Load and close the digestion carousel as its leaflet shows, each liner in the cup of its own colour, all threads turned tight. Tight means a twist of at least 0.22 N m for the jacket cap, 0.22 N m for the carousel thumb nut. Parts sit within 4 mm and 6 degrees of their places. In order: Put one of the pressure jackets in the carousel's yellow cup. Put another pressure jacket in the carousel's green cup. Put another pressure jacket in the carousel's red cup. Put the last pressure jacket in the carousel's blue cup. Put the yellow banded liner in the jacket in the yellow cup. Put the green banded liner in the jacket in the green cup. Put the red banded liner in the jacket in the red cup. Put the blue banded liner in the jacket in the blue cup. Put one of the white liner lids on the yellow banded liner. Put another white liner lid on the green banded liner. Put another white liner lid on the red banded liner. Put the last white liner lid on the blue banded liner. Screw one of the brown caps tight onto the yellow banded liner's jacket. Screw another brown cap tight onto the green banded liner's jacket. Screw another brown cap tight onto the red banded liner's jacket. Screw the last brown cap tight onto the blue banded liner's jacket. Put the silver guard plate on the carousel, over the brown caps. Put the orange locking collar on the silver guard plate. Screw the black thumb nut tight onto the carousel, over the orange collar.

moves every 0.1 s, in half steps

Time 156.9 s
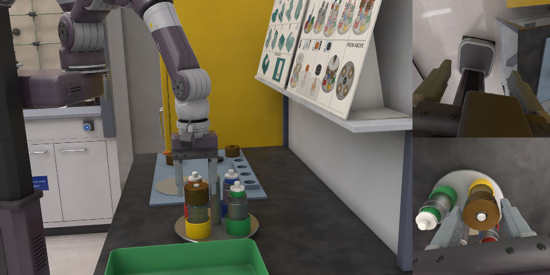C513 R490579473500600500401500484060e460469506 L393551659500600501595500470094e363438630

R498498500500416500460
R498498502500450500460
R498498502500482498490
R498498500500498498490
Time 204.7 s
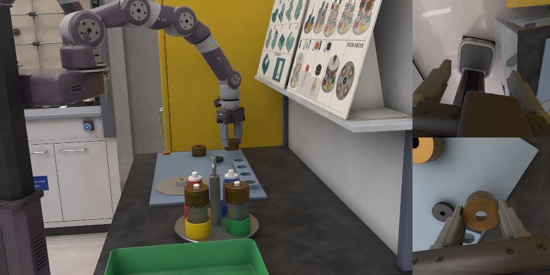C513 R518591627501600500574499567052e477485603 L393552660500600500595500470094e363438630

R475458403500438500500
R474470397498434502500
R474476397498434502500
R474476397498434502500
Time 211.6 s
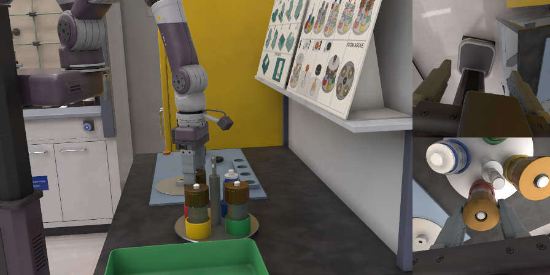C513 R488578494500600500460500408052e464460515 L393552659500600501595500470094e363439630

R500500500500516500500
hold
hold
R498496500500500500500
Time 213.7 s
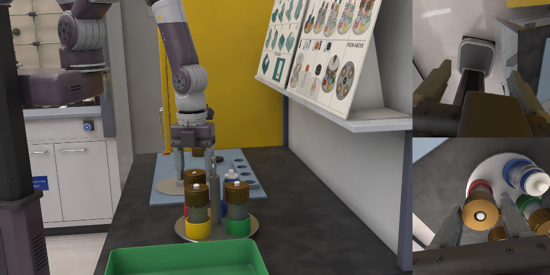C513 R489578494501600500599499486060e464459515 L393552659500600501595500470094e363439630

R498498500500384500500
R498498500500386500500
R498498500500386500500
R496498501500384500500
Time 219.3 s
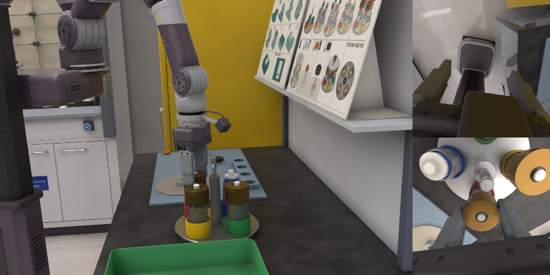C513 R489579494500600500454500411053e464460515 L393551659500600501595500470094e363439630

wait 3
R498498500500500500510
R498498500500500500508
hold
hold
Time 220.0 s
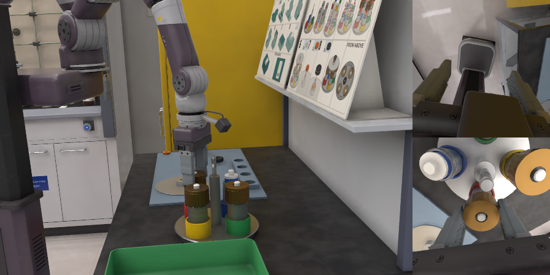C513 R489579494500600500454500411053e464460515 L393551659500600501595500470094e363439630

hold
hold
hold
R498498500500480500500
R498498500500446500500
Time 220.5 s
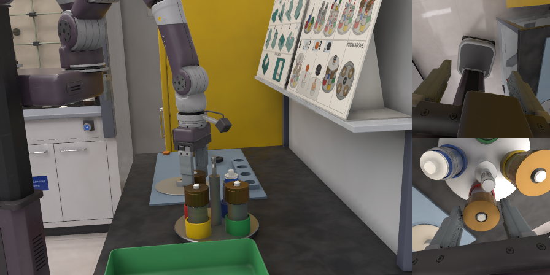C513 R489579494500600500459500409061e464460515 L393551659500600501595500470094e363439630

R498498500500416500500
R496498501500398498500
R498498500500388498500
R498498500500384500500
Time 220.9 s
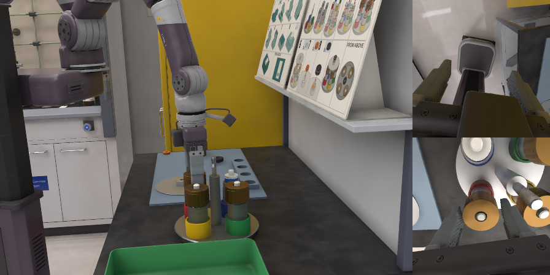C513 R488579494501600500530500405061e463460515 L393551659500600501595500470094e363439630

R498498500500386500500
R498498500500386500500
R498498500500386500500
R498498502500384500500
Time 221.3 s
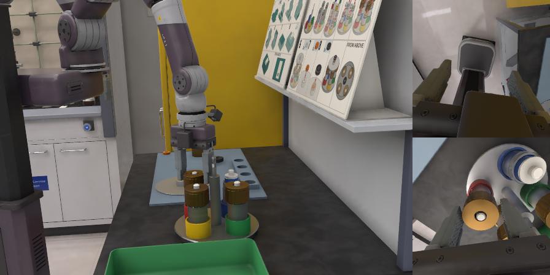C513 R488579494500600500592500461061e464460516 L393551659500600501595500470094e363439630

R498498500502386500500
R498498500502386500500
R498500500500386500500
R498500500500384498500
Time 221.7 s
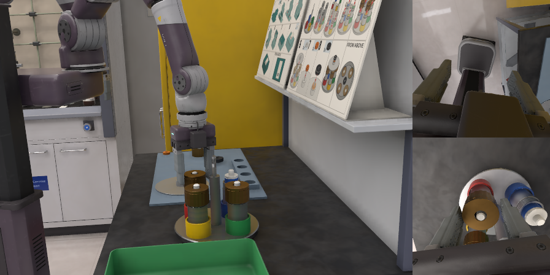C513 R489579494500600500589500545061e464460515 L393551659500600501595500470094e363439630

R498498500500384500500
R498498500500386500500
R498498500500386500500
R496498501500386500500
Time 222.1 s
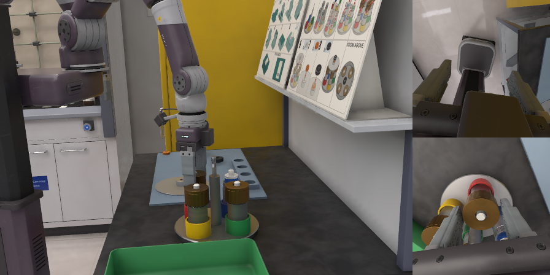C513 R489579494500600500523500597061e463460515 L393552659500600501595500470094e363439630

R498498500500386500500
R498498500500386500500
R498498500500386498500
R498498500500386498500
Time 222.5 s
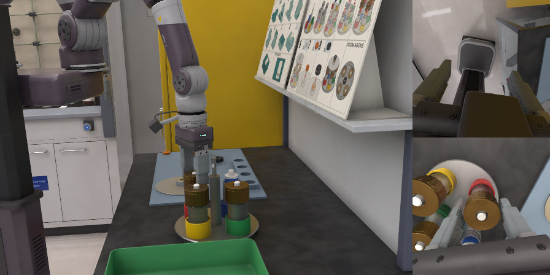C513 R489579494500600500442500581061e463460515 L393551659500600501595500470094e363439630

R498498500500384500500
R498498500500386500500
R498498500500386500500
R498498500500386498500
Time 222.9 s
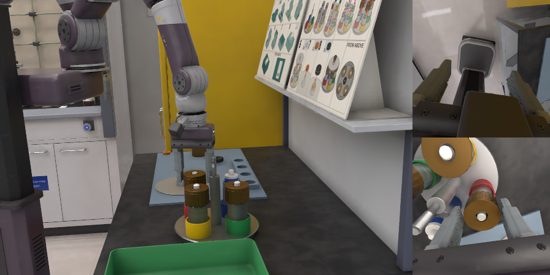C513 R489579494500600500400500508061e463461515 L393551659500600501595500470094e363439630

R498498502500394498500
R498498500500410500460
R498498500500438500460
R498498500500474500460
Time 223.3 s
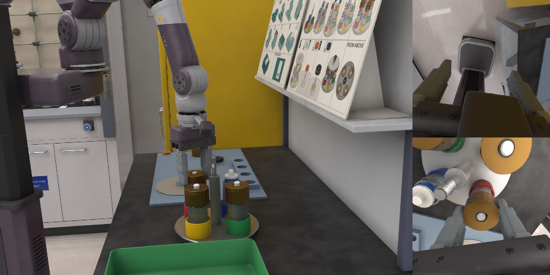C513 R488579494500600500417500445052e463460516 L393551659500600501595500470094e363439630

R498498500500494500490
R498498500500500500490
R498500500500522500490
R498500500500554500500
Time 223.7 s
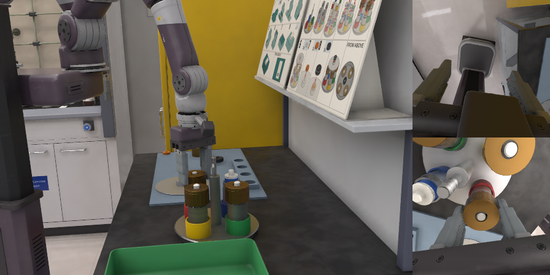C513 R488579494500600500415500448052e463460516 L393551659500600501595500470094e363439630

R498502500500584500500
R498502500500604500500
R500502502500612500500
R500502502500614500500
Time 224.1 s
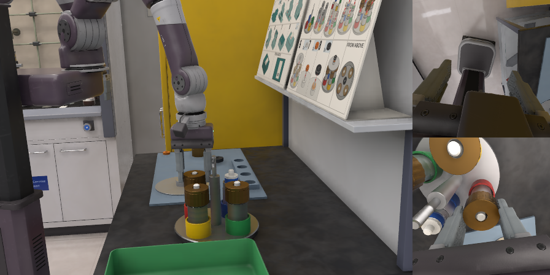C513 R488579494500600500402500517052e463461516 L393552659500600501595500470094e363439630

R500502500500614500500
R500502500500614500500
R500502500500616500500
R500502500500616500500
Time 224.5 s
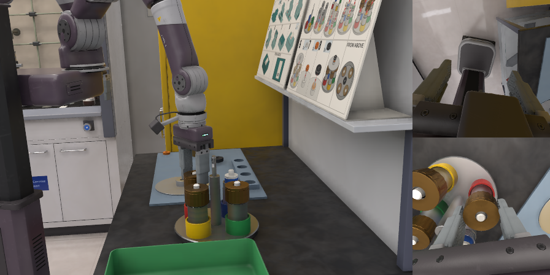C513 R488579494500600500440500580052e463461516 L393552659500600501595500470094e363439630

R500502500500616500500
R500502500500614500500
R500502500500614500500
R500502500500616500500
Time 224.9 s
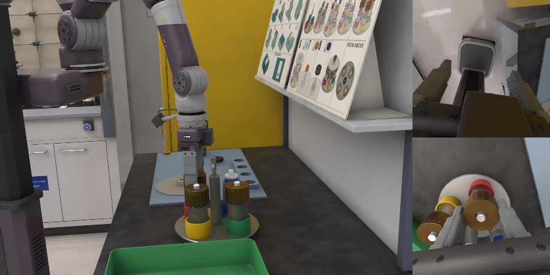C513 R488579494500600500533500595052e464461516 L393552659500600501595500470094e363439630

R500502500500616500500
R500502500500614498500
R500502500500614498500
R500502500500616500500
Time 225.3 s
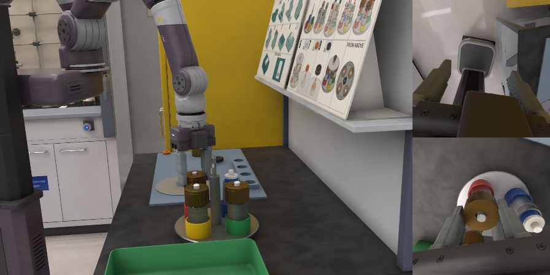C513 R488579494500600500593500537052e463461516 L393552659500600501595500470094e363439630

R500502500500616500500
R500502500500614498500
R500502498500616498500
R500502498500616500500
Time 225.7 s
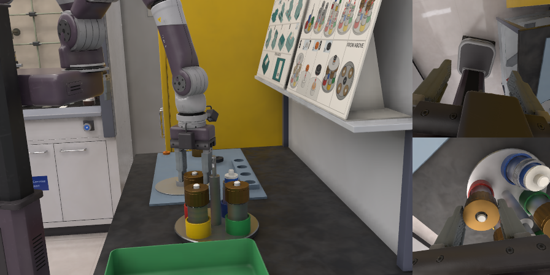C513 R488579494500600500588500453052e463461516 L393552659500600501595500470094e363439630

R500502500500616500500
R498502500500614500500
R498502500500614500500
R498502500500616500500
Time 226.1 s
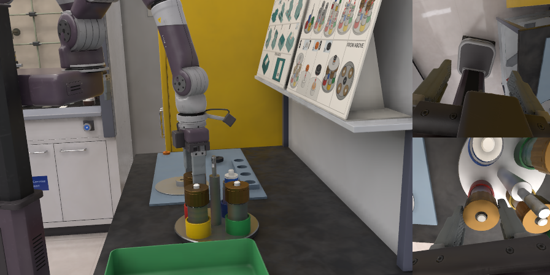C513 R488579494500600500521500402052e463461516 L393552659500600501595500470094e363439630

R498502500500606500500
R498502500500592500500
R498502500500562500500
R498502500500528500500
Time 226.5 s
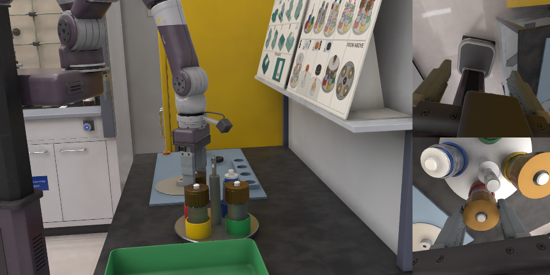C513 R488580494500600500457500410052e463461515 L393552659500600501595500470094e363439630

hold
hold
R498498500
hold
hold
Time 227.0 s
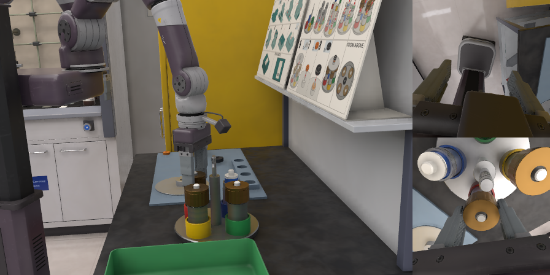C513 R488580494500600500454500411052e463461516 L393551659500600501595500470094e363439630

hold
R498498500500500500510
R498498500500500500508
R498498500500496500500
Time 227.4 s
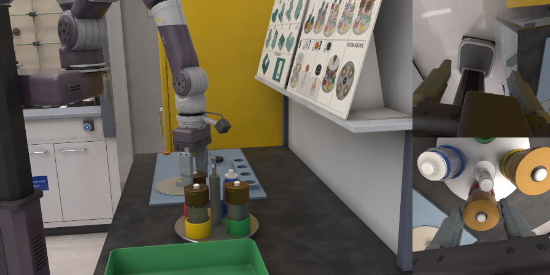C513 R488580494500600500454500411060e463461516 L393551659500600501595500470094e363439630

R498498500500468500500
R498498500500434500500
R498498500500408500500
R498498500500392498500
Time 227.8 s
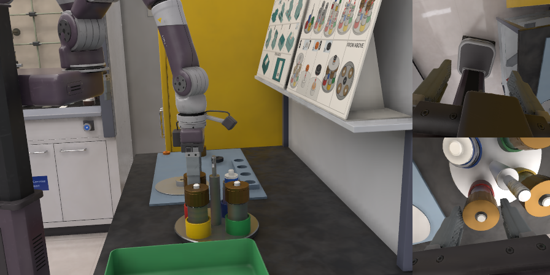C513 R488580494500600500506500400060e463461516 L393551659500600501595500470094e363439630

R498498500500384498500
R498498500500382500500
R498498500500384500500
R498498500500384500500
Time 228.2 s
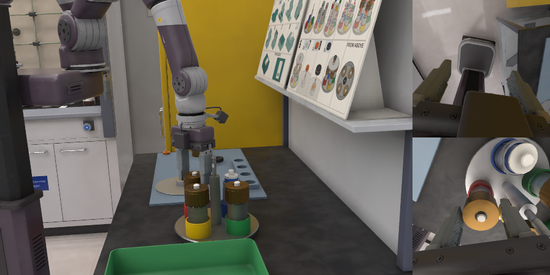C513 R488580494501600500581499441060e463461516 L393551659500600501595500470094e363439630

R498498500500384500500
R498498500500382500500
R498498500500382500500
R498498500500382500500
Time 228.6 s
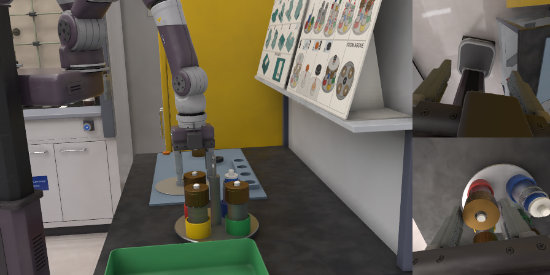C513 R488580494501600499597500525060e463461516 L393551659500600501595500470094e363439630

R498498500500384500500
R498498500500384500500
R498498500500396500500
R498498500500414500460
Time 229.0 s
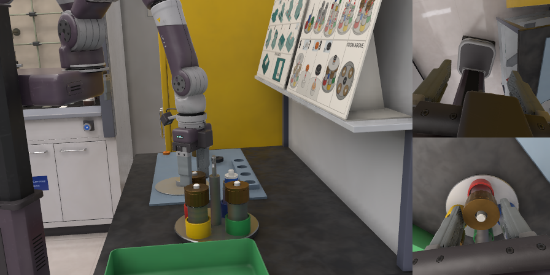C513 R488580494501600500548500587059e463461516 L393551659500600501595500470094e363439630

R498498500500448500460
R498498500500482500490
R498498500500498500490
R498498500500504500490
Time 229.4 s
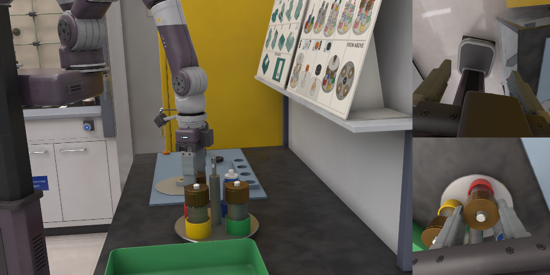C513 R488579494501600500535500594052e463461516 L393552659500600501595500470094e363439630

R498500500500532500500
R498500500500566500500
R498502500500592500500
R498502500500608500500
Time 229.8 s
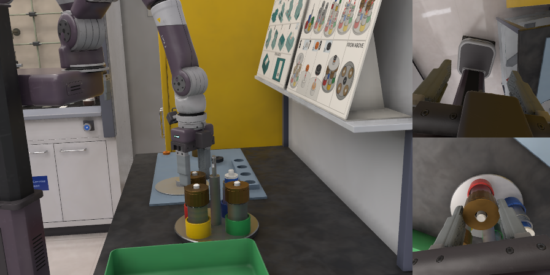C513 R488580494501600500578500563052e463461516 L393552659500600501595500470094e363439630

R498502500500616500500
R498502500500618500500
R498502500500620500500
R498502500500616500500
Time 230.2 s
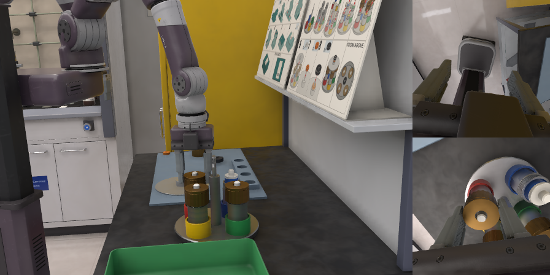C513 R488580494500600499599500490052e463461516 L393552659500600501595500470094e363439630

R498502500502604500500
R498502502500590500500
R497502507498574498500
R497502513493562495500
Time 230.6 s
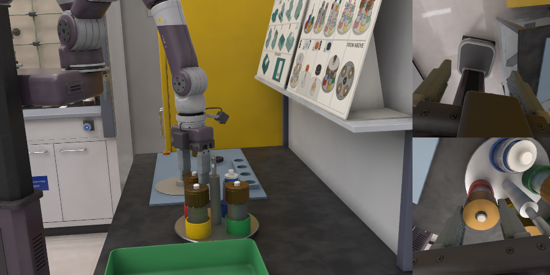C513 R488580495501600498567498425052e463461516 L393551659500600501595500470094e363439630

R496502517493556495500
R496502519492554493500
R495504515497554495500
R495504513502552498500
